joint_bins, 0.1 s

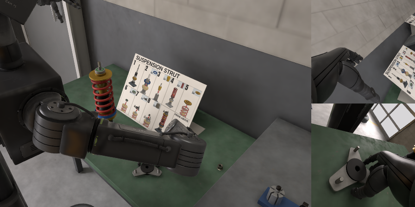R joints 70 40 -107 89 116 -60 -101, 389 -135 14, 0 0 -100, -71 70 0, 39, tips 13 8 104, 17 84 105, 4 34 54, -9 34 91, -17 31 46. L joints 127 107 -96 100 133 -66 -34, 401 451 461, 41 -43 -81, -71 41 -57, 81, tips 13 10 103, 18 -89 104, 3 -90 105, -11 -90 102, -24 -88 86. Torso joints 679. Base. Camera -37 -694 835, 51 63 -59, 78 -63 0

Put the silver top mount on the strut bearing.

128 128 128 128 128 128 128 102 128 135 128 128 124 129 128 128 128 128 128 128 128 128 128 128 128 128 128 128 128 128 255 128 128 128 128 128 128 128 128 128 128 128 128 128 128 128 128 128 128 128
